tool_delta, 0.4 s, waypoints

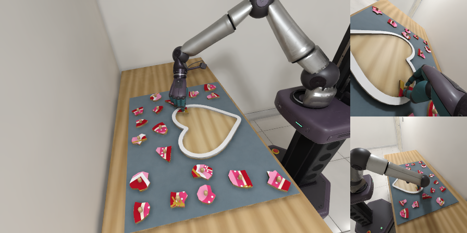R -17 520 675, 0 100 1, -21 1 -98, 1, tips 15 36 125, 16 59 125, 7 45 64, -10 41 58, -21 41 53. Base. Camera 561, -7 64 76, 99 11 0

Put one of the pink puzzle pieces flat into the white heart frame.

R500499502500500500499t500508498i501492498m500500500r500499501l500500500 B500500500
